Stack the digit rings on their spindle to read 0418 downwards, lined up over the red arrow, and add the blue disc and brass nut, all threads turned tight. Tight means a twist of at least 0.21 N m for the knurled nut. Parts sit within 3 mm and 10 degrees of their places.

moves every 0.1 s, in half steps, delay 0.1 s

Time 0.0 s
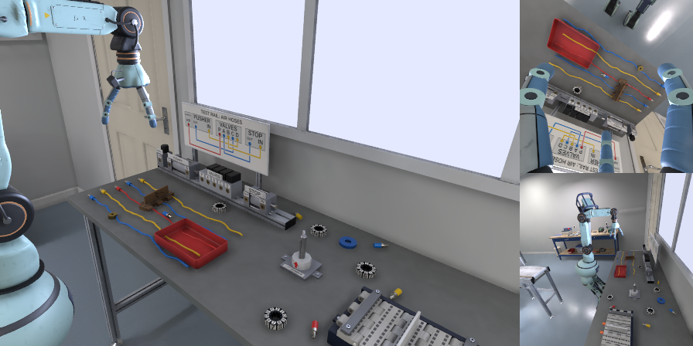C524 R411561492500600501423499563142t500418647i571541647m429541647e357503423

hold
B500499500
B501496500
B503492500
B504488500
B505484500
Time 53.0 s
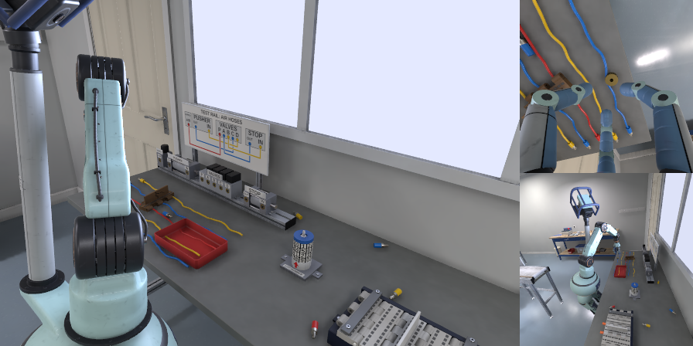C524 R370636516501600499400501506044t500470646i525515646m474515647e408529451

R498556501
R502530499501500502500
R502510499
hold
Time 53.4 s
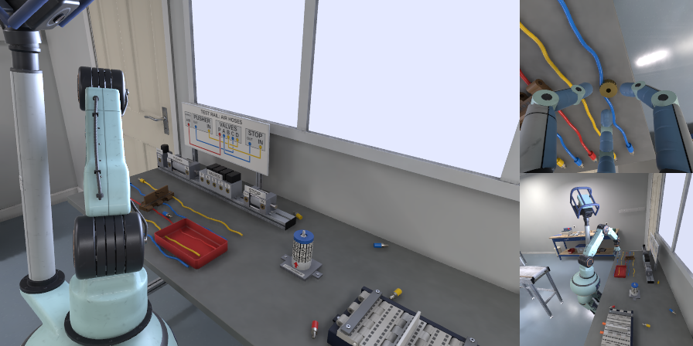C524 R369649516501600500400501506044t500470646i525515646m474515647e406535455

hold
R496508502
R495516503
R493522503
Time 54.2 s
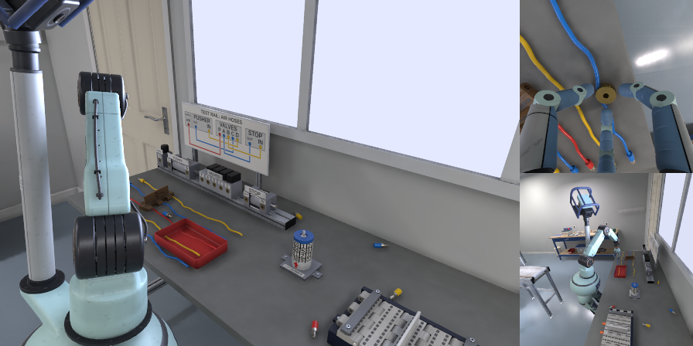C524 R367655516500600500400500506037t500473646i523514646m477513647e404539458

R500510500t500504500i497498500m505497500
Rt500504500i496498500m505497499
Rt500504500i496498500m505497500
Rt500499500i496497500m500499500
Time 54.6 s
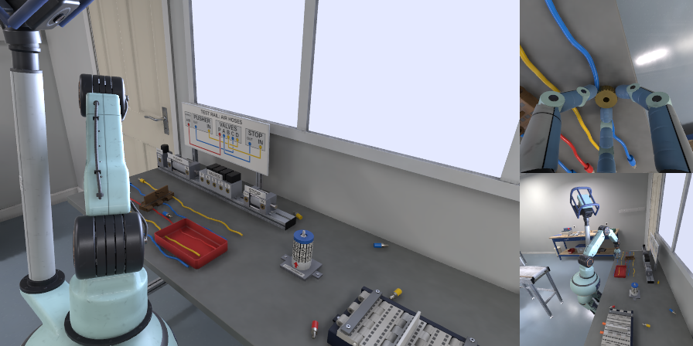C524 R367657517499600500400499506028t500477646i519512646m482510647e404540459

Rt500505498i494496497m507496497
R502504499t500512495i487492493m514492492
Rt500517492i481489489m521489488
R500500500
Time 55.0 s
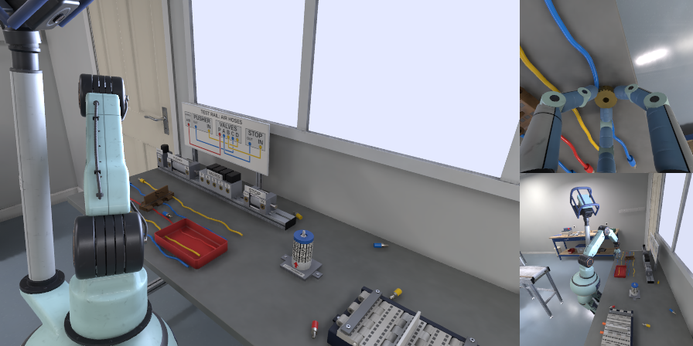C524 R367657517499600500400499506024t500479646i517510646m484509646e404540459

R500482500t500515493m519489489
R500458500
R500422500
R504398498
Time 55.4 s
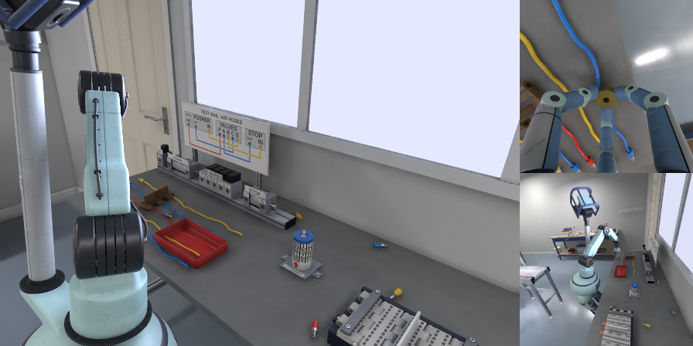C524 R367651517500600500400500506023t500479646i517510646m484509646e404538457

R518384491
R537382484
R569406473499498498500
R597438462499496498500
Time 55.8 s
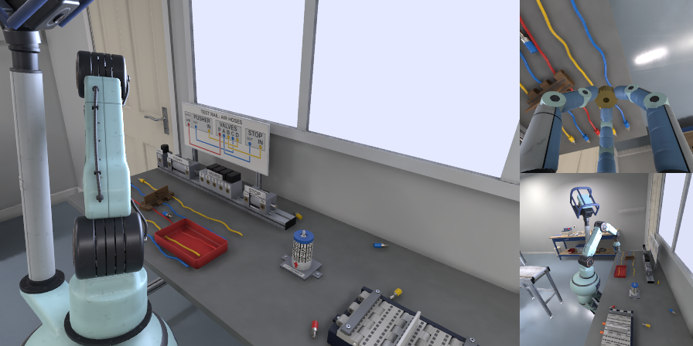C524 R373626514499600501400499506023t500479646i517510646m484509646e410526447

R615468453500494500500
R620490450498494501500
R620498450497492499500
R622500449499492498500
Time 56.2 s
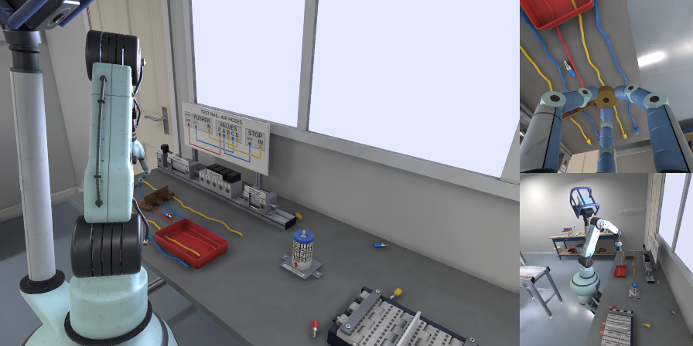C524 R398620505499600501400499501023t500479646i517510646m484509646e424515435

R624502449499492498500
R622502449498492496500i481490489m518488489
R623500451498492496500
R620500450499492498500
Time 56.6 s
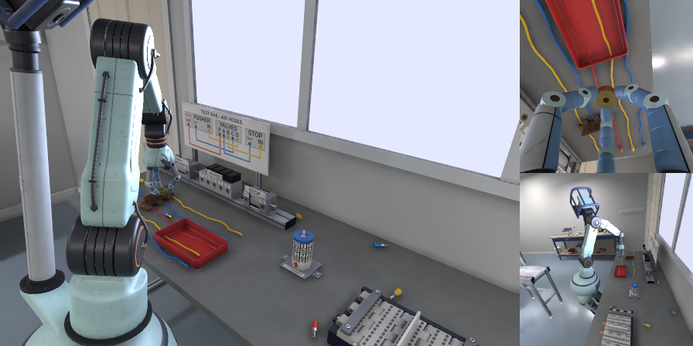C524 R425620495499600501400499495023t500479646i517510646m484509646e434510424

R620500450499492498500
R625502450499492498500
R625502450499492498500
R624500449499492498500
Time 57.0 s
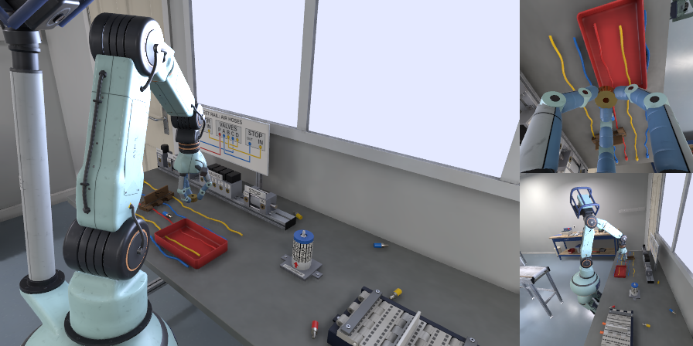C524 R451621484499600501401499489023t500479646i517510646m484509646e440507415

R620500450498492496500
R623500451498492496500
R625502450497492499500
R623502451499492498500
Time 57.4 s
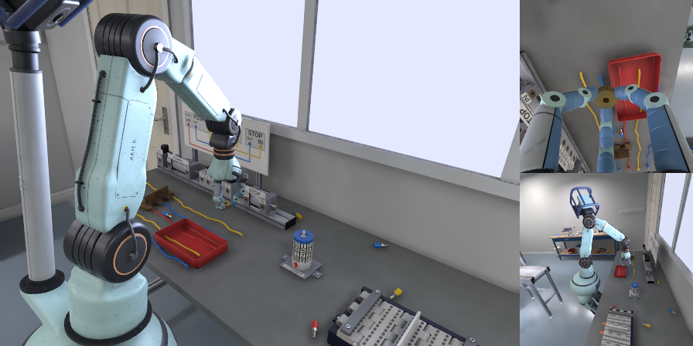C524 R478620474499600501401499483023t500479646i517510646m484509646e444507411

R623502451499492498500
R620500450499492498500
R623500451498492496500
R625500450498492496500
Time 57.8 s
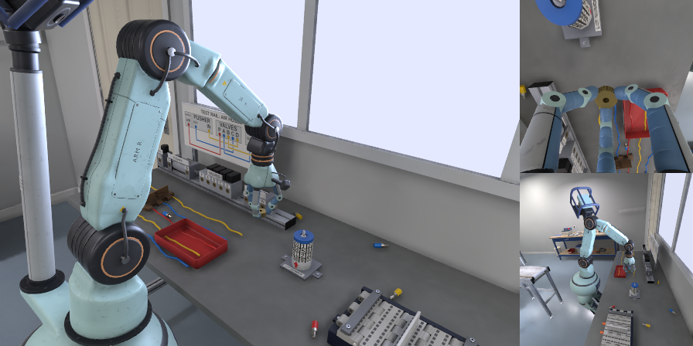C524 R504621464499600501403499477023t500479646i517510646m484509646e451509413

R618502454499494498500
R606504457499496498500
R573516471
R539526483499498498500
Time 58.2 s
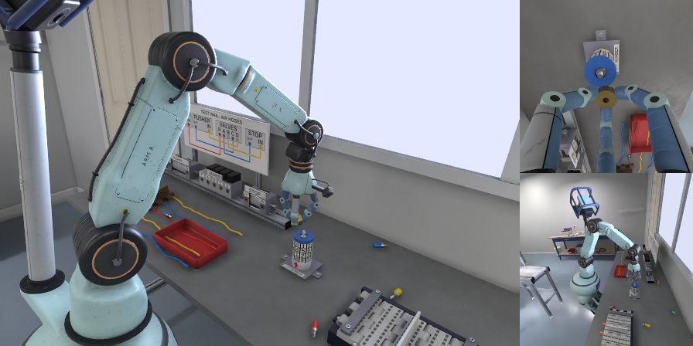C524 R528621455499600501404499473023t500479646i517510646m484509646e463514415

R517520494
hold
hold
Ri482489490
R500502500
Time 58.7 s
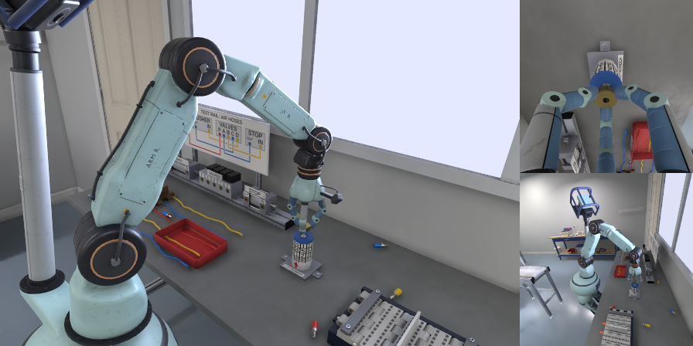C524 R531624454500600500404500473023t500479646i517510646m484509646e467516416

R498504501
R496506502
R498508501
R500510500
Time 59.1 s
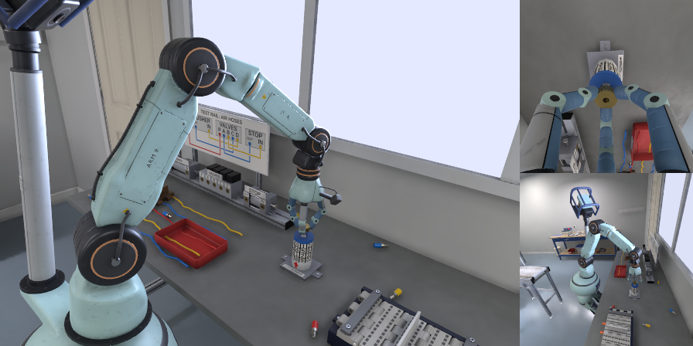C524 R531626454500600500404500473023t500479646i517510646m484509646e467516416

R500510500
R500510500
R500510500
R500508500
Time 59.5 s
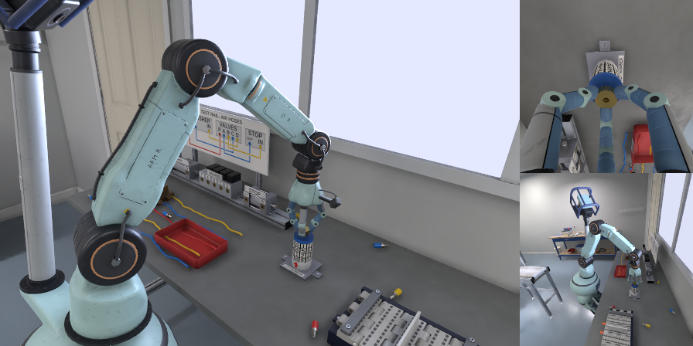C524 R531628454500600500404500473023t500479646i517510646m484509646e468517417

R500506500
hold
R500500500
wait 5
R498500501499546498500
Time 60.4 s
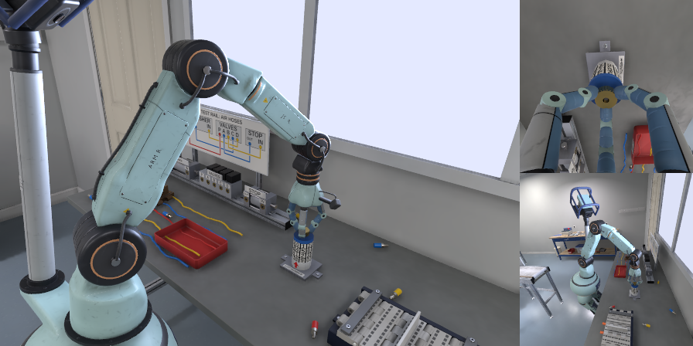C524 R531628454500600500404500473023t500479646i517510646m484509646e469517417

R499500503499592498500
R501500502500608500500
R500500500500610500500
R500500500500612500500
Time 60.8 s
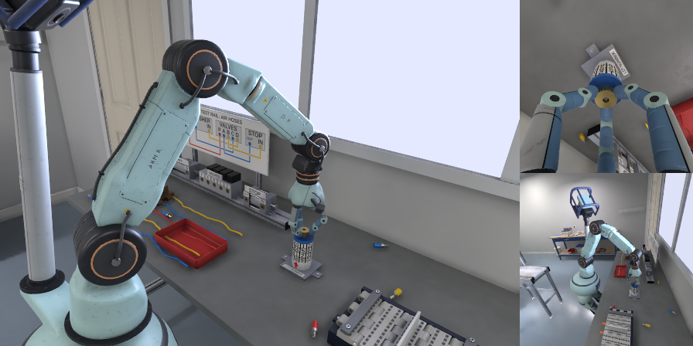C524 R531628454500600500407500536023t500479646i517509646m485509646e469517417

R500500500500612500500
R500500500499610498500
R500500500499612498500
R499500498502610499500
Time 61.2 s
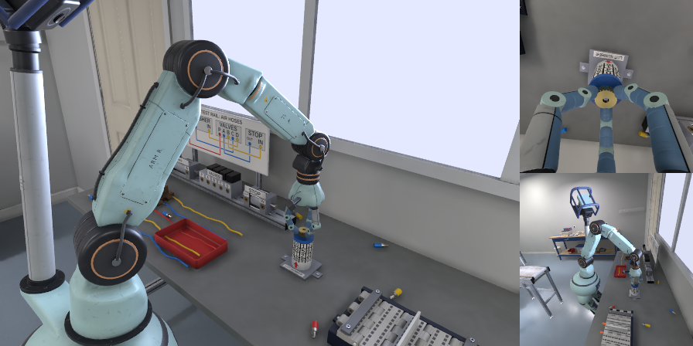C524 R531629454501600499464501593023t500479646i517509646m484509646e469517417

R499500498502610499500
R499500498500612500500
R499500498500610500500
R499500498502612499500
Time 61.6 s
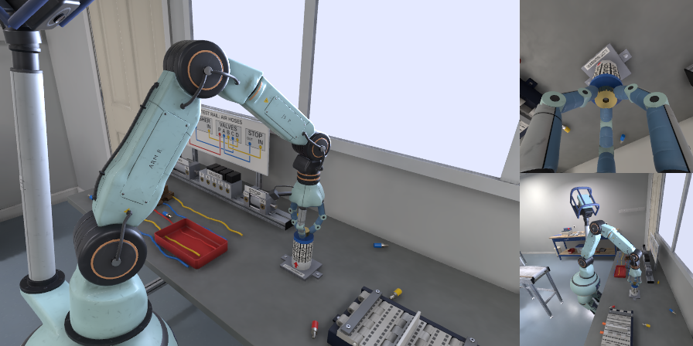C524 R532629454500600500545500589023t500479646i517510646m484509646e469517417

R499500498502612499500
R497500499500610500500
R497500499500610500500
R497500499499612498500
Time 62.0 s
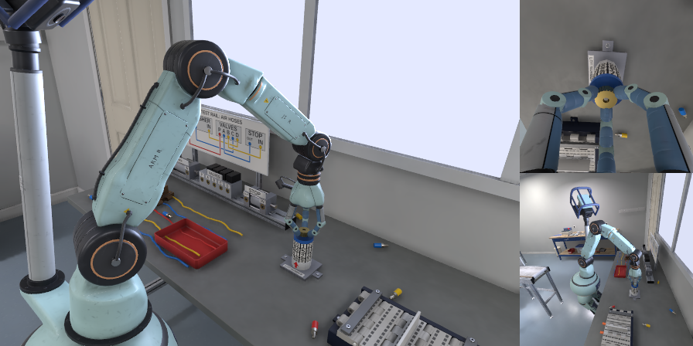C524 R532629454500600500596500526023t500479646i517510646m484509646e469517417

R497500499501610497500
R497500499502610499500
R498500501502612499500
R498500501500612500500
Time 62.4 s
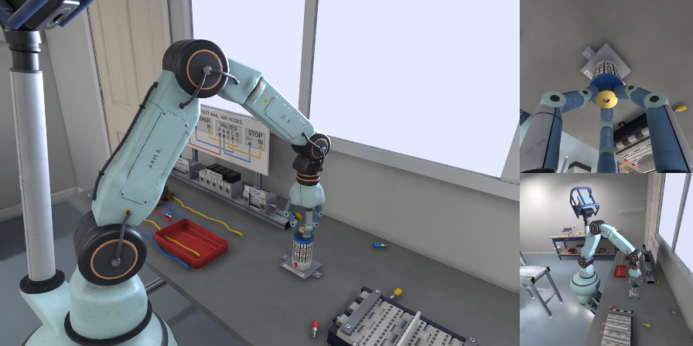C524 R531629453500600500584500446023t500479646i518510646m485509646e469517417

R498500501500610500500
R498502501499612498500i481490489m517487489
R498500501501610497500
R498500501502610499500
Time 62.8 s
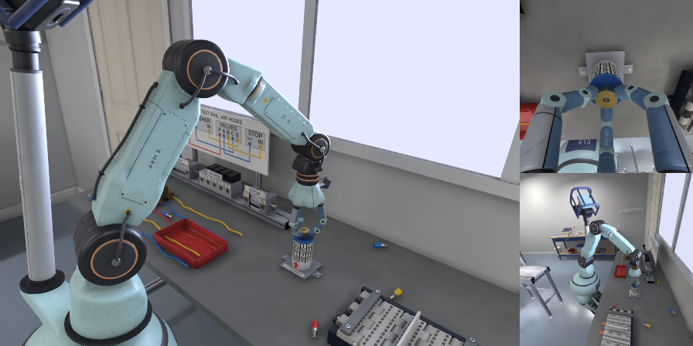C524 R531629453500600499517499401023t500479646i518510646m485509646e469517417

R499502503500612500500
R499500503500612500500
R499500503499604498500t500511495i485493492m513490492
R501498502499562498500t500504499i495497498m505497498
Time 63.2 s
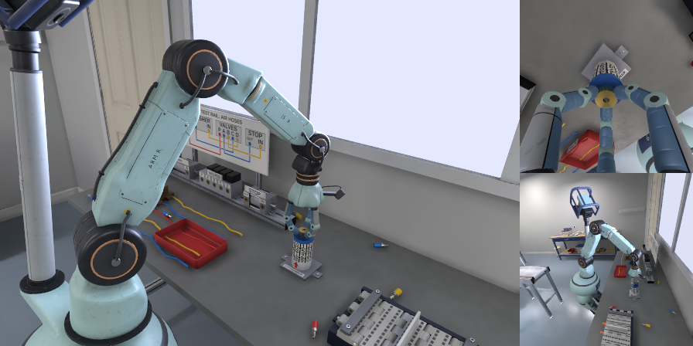C524 R531629454500600500439500421023t500479646i517510646m484509646e469517417

R502496499500512500500t500499500i501500500m499501500
R502496499500458500500t500497500i502501500m497501500
R502498499500414500500t500496500i503502500m497501500
R500498500500394500500
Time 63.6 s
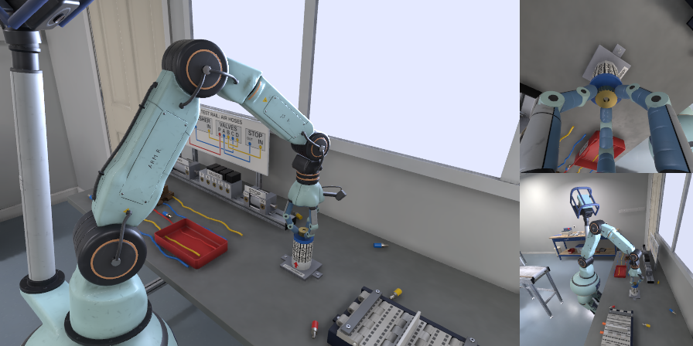C524 R531628454501600500443500418029t500477646i520511646m481510646e468517417

R500500500499388503500t500500499
R500500500499390503500t500500499i501501500m497502500
R500500500500390500500t500499500i501501500
R500500500500390500500
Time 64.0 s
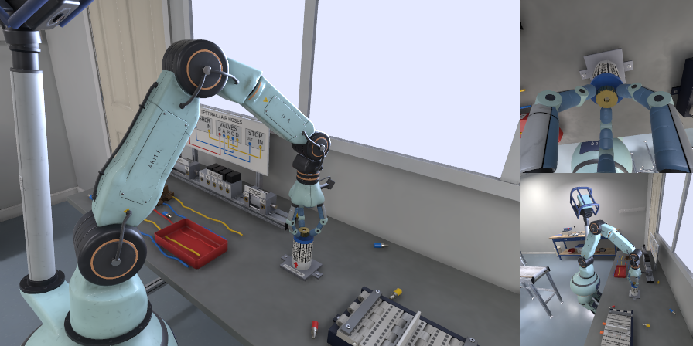C524 R531628454500600500523500403033t500475645i522513646m479512646e469517417

R500500500498390501500t500499501i501500500
R500500500499390503500m499501500
R500500500501388502500
R500500500501388502500
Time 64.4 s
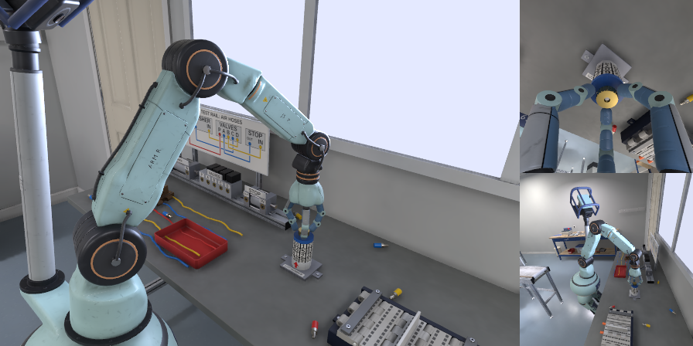C524 R531628454500600499587500451036t500474646i522513646m477513646e468517417

R500500500500388500500
R500500500500390500500
R500500500498390501500
R500500500498388501500
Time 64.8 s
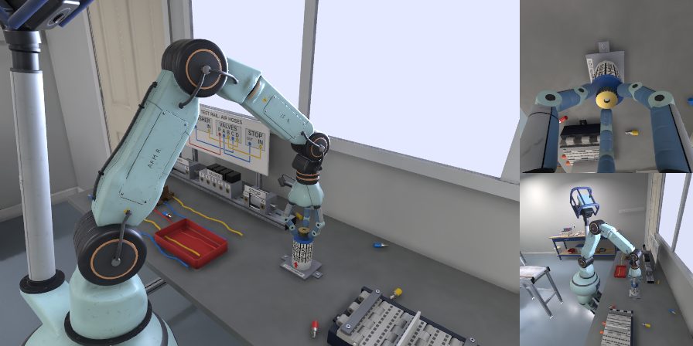C524 R531628454501600500595500533037t500474646i523513646m477513646e468517417

R500500500498390501500
R500500500499388503500
R500500500501388502500
R500500500500390500500
